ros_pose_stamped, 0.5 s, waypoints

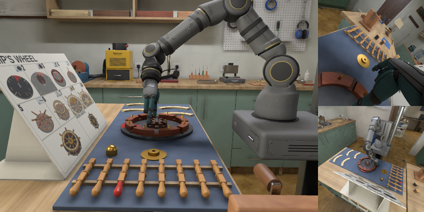R 481 102 80, -1 3 -100, 16 99 3, 58, tips 13 -8 104, 13 88 104, 5 37 66. Base. Camera 450 808 268, 1 -98 -21, -100 -2 1
pose: {position: {x: 0.4810, y: 0.1017, z: 0.0800}, orientation: {x: -0.078, y: -0.997, z: -0.016, w: 0.006}}
gripper: {position: 0.0578}
thumb: {thumb_x: 0.0126, thumb_y: -0.0081, thumb_z: 0.1037}
index: {index_x: 0.0130, index_y: 0.0881, index_z: 0.1041}
middle: {middle_x: 0.0050, middle_y: 0.0367, middle_z: 0.0664}
base: {forward: 0.0000, left: 0.0000, turn_left: 0.000}

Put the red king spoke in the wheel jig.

pose: {position: {x: 0.4847, y: 0.1177, z: 0.0860}, orientation: {x: -0.109, y: -0.994, z: -0.016, w: 0.006}}
gripper: {position: 0.0413}
thumb: {thumb_x: 0.0126, thumb_y: 0.0051, thumb_z: 0.0964}
index: {index_x: 0.0130, index_y: 0.0775, index_z: 0.1000}
middle: {middle_x: 0.0051, middle_y: 0.0367, middle_z: 0.0624}
base: {forward: 0.0001, left: -0.0003, turn_left: 0.001}
